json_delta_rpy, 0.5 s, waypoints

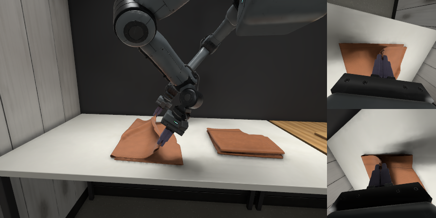R 505 -348 65, 54 11 -83, -82 -17 -55, 7. L 323 60 88, 50 10 -86, 84 17 51, 4. Base. Camera 133 625 380, 30 -92 -26, -95 -32 2

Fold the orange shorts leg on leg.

{"right": {"position": {"x": -22.3, "y": -3.8, "z": -23.4}, "rotation": {"roll": 1.0, "pitch": -6.2, "yaw": 0.0}, "grip": 0.08}, "left": {"position": {"x": -38.0, "y": -6.2, "z": -44.3}, "rotation": {"roll": 1.2, "pitch": -5.5, "yaw": 0.0}, "grip": 0.00}, "base": {"forward": -0.1, "left": 0.0, "turn_left": 0.0}}
